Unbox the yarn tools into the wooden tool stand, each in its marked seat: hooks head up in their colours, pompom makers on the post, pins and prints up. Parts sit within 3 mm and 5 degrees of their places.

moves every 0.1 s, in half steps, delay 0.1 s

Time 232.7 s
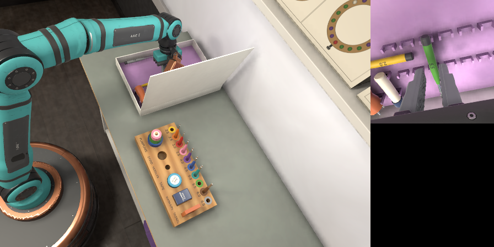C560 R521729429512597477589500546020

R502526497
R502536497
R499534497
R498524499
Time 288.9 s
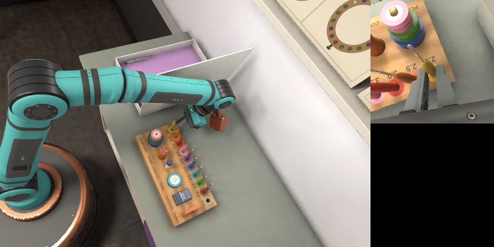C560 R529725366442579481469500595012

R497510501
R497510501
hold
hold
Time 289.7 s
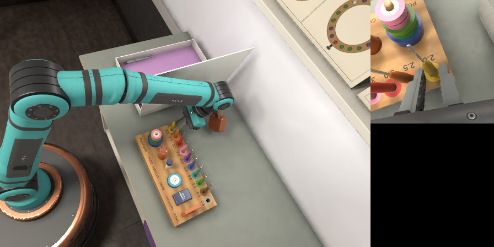C560 R529728366442579481469500595020

hold
R504490500
R516474505
R531450507504500498500
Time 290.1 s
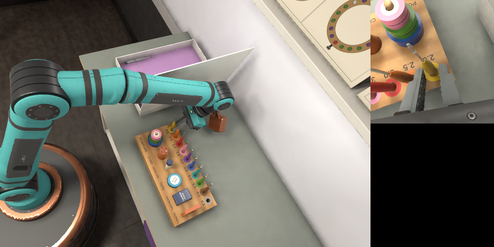C560 R529727366442579481469500595020

R544422509508498495500
R545402500514496490500
R532390487522496481500
R510390473530494471500
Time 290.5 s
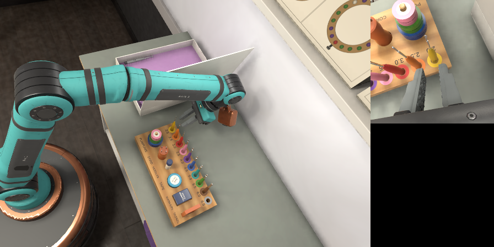C560 R536715367445582484467496594020

R487398464533492466500
R470408462532492464500
R455420462531492463500
R443426467529492461500
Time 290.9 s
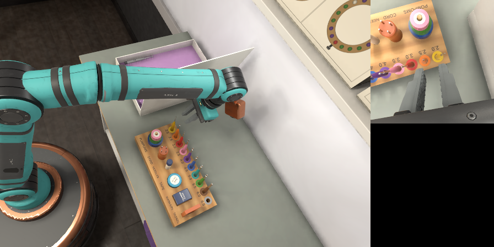C560 R535698361462592499462485591020

R430430473529492461500
R420432481527492460500
R408432489528490459500
R396434503526492459496
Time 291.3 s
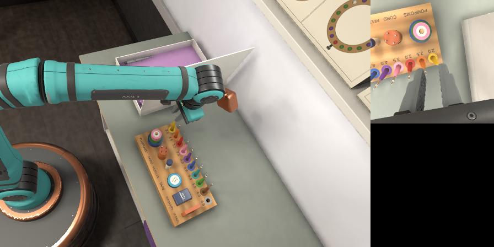C560 R523687356483598514453480586020

R385438518521494463500
R381448536514496471496
R382458553507498478500
R386472573502500485497
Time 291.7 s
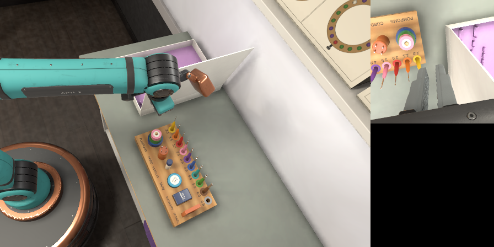C560 R505677360502597525446480582012

R394486590501500494500
R405504603501500503497
R419518614503498511500
R433532621501498517500
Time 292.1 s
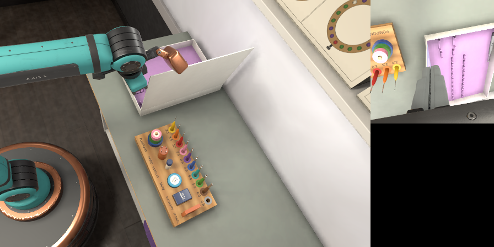C560 R487675375506597525445482582000

R447544625502498523500
R459556625502498527500
R472566624502496530500
R481574620503496533500
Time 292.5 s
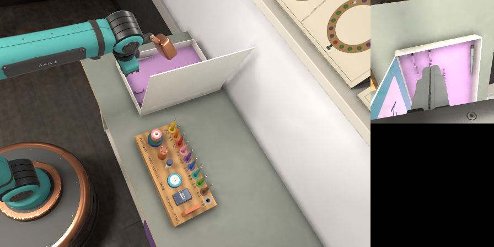C560 R478683395494597525447475581000

R492582618502496534500
R498586612504496535500
R505590609504496535500
R511594603503496533500
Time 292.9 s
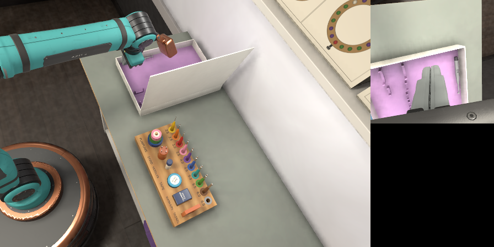C560 R477697415475593526450465579000

R514596601503496533500
R517598598502496530500
R516600595504498528500
R512596590502498523500
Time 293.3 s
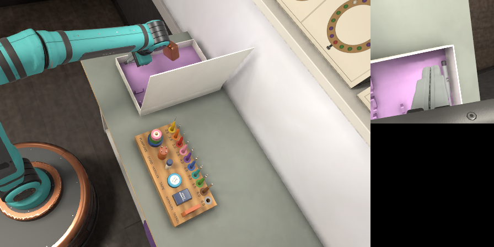C560 R479713432458587525456456578000

R508586581503498518500
R504570569
R501552555503500507500
R497534538
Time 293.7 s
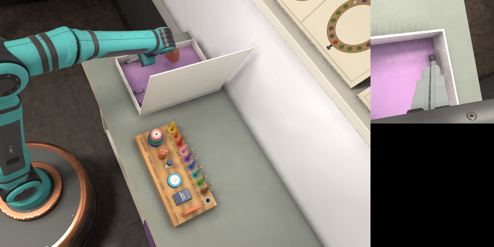C560 R480728446449582525459451577000

R499518521
hold
R500500500500500500500
R498498499
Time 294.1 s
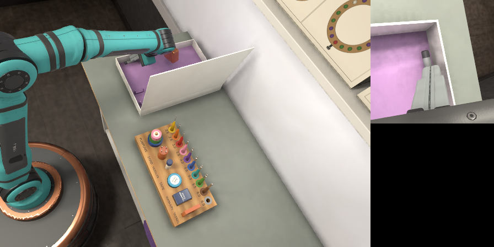C560 R480731449448581526460450577000

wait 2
R498508503
R495518508500502500500
R494522510
R495516508
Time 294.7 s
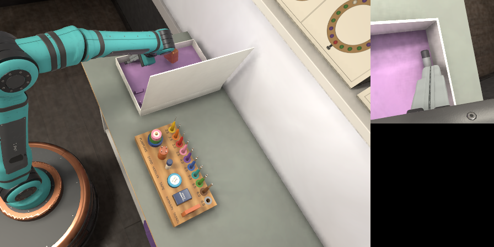C560 R480733450448581526460450577000

R499508502
R500504496
R506506487
R508508479
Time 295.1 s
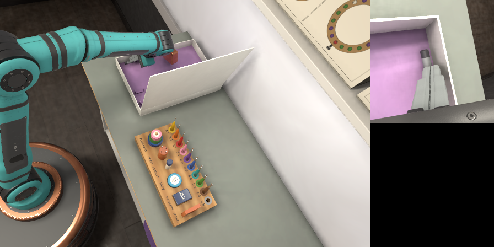C560 R479735451448581526461450577000

R511510474
R513510472
R510510476
R506508483
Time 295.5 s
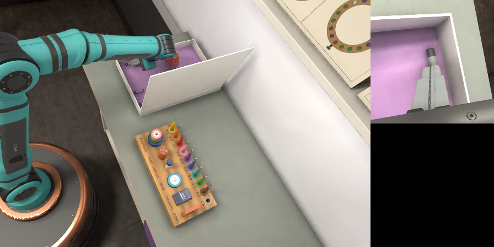C560 R482736447448581527461450577000

R505502489
R501498494
R501492494
R503486492
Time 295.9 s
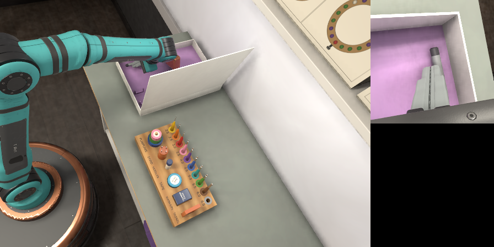C560 R482736445448581526461450577000

R503478488
R504476486
R503480488
R501488494
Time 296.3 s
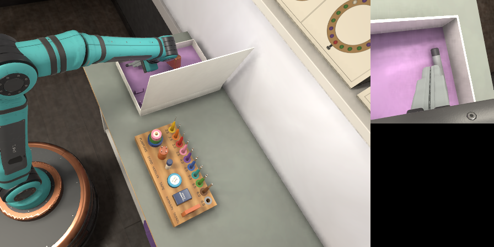C560 R483734443448581526461450577000

hold
hold
R499482502494498499500
R499468502488498497500
R500458507480498494500
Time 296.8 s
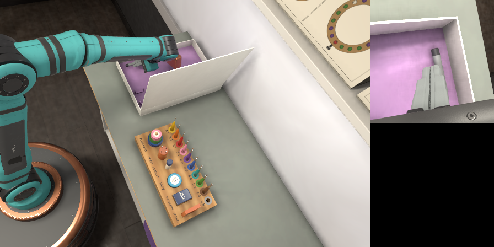C560 R483732443448582526460451577000

R500458512472498492519
R499464516464498489500
R498474518458498488500
R498486518458498488500
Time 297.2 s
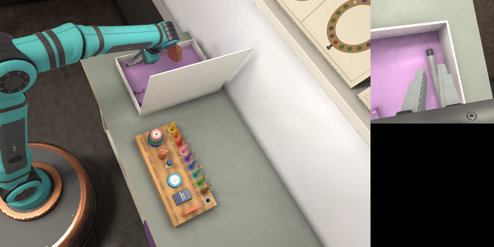C560 R484726445452587513458464583019

R500500519458498488500
R499512516463498491500
R500520512468498491500
R497526508475498494500
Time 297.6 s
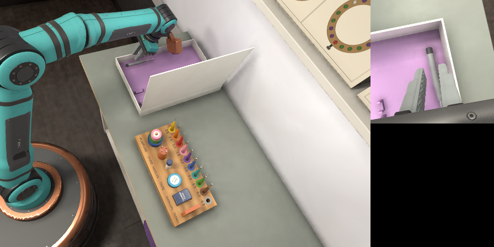C560 R484725448458590491455488589019

R500526504484498495500
R499518502
hold
R499500497
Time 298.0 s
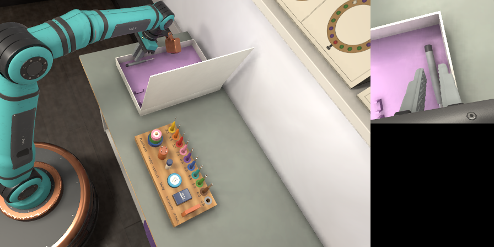C560 R484730449461590480454500589019

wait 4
R499498497
hold
hold
R502512497
R502526497
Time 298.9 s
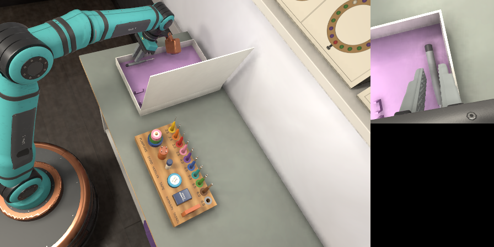C560 R484730449461590480454500589019

R502536497
R499534497
R497526498
R498516499
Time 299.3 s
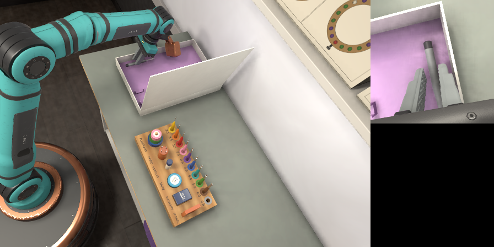C560 R484735449461590480454500589019

hold
hold
hold
R499498497500500500496
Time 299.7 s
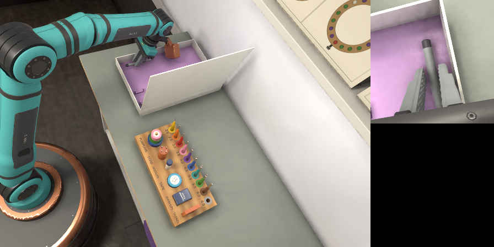C560 R484738449461590480454500589019

hold
hold
R498498499500500500496
hold
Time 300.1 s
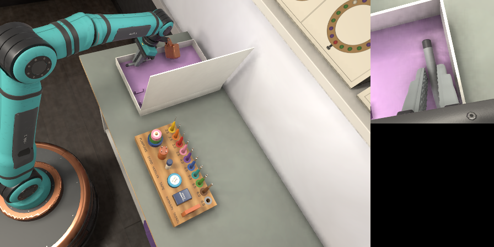C560 R484738449461590480454500589012

R498498499500500500497
hold
R501496498500500500497
R501496498500500500497
R499496497500500500497
hold
R498498499
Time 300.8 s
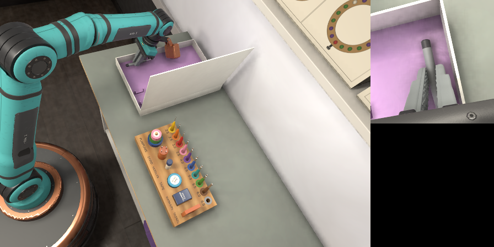C560 R484738449461590480454500589012

hold
hold
R498476499
R498452496504498498500
R494420487513494494500
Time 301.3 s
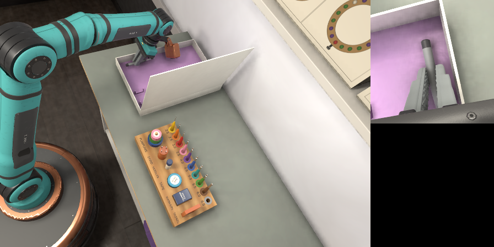C560 R484736449461590480454500589012

R491400473524488489500
R485390453532484482500
R480392433535482477500
R478400418537480476500
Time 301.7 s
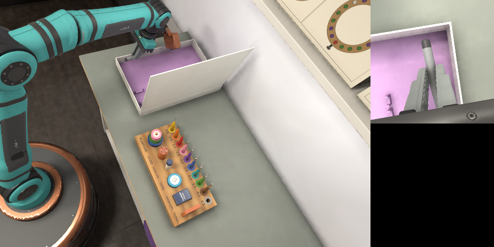C560 R482721444468594490448492585012

R480410407536480473500
R484420398534480472500
R485426392534478472500
R489432387532478471500
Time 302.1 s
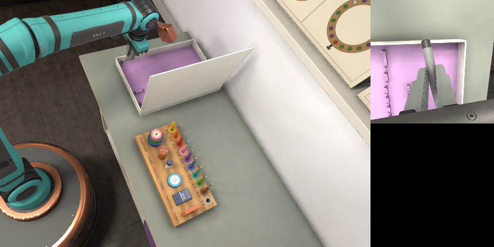C560 R479706429483598508436483575012

R493436383532478471500
R498442379534478469500
R503446375532480468500
R507452372532480468500
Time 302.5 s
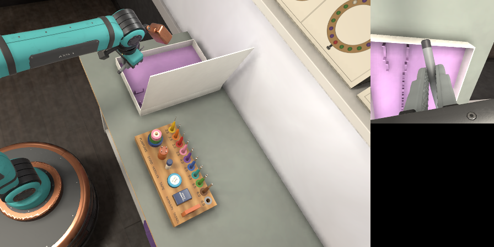C560 R479695409497596526424481562012

R511456370529480469500
R518462370529480469500
R521468372528482470500
R525474377527484472500
